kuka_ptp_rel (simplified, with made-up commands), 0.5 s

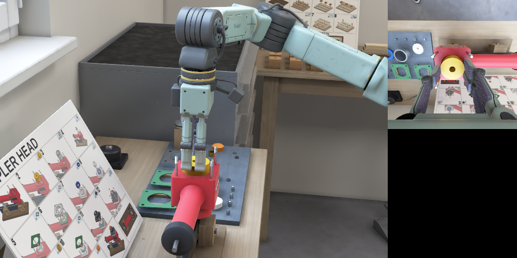R joints 31 110 -83 90 -70 97 -104, 734 152 182, 0 0 -100, 26 97 0, 49. Torso joints 600. Base. Camera 869 1217 628, -11 -93 -34, -99 11 3

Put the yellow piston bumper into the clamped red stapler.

PTP_REL {A1 0.21, A2 -0.81, A3 -0.68, A4 0.97, A5 -0.74, A6 -0.92, A7 0.40}
GRIP(39.6)
